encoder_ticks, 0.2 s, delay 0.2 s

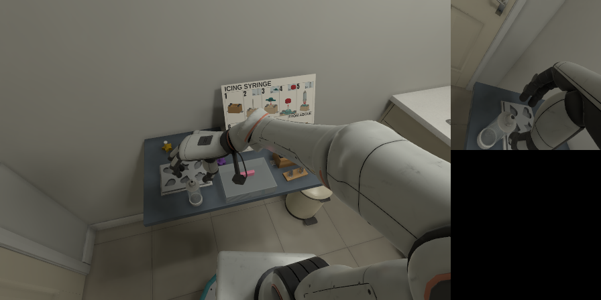R joints -16 -12 138 50 56 -122, 384 275 164, 6 21 -98, 18 96 22, 65, tips 22 24 177, 34 110 178, 9 110 178, -14 57 93, -31 55 84. Torso joints 496. Base. Head 2 50. Camera 18 159 719, 65 2 -76, 3 -100 0
1864,1907,3623,2618,2682,657,65,22,24,177,34,110,178,9,110,178,-14,57,93,-31,55,84,496,0,0,2048,2067,2611

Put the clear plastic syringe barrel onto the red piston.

1765,1944,3577,2455,2600,900,65,22,24,177,34,109,178,8,110,179,-14,57,94,-30,55,84,496,0,0,2048,2067,2611
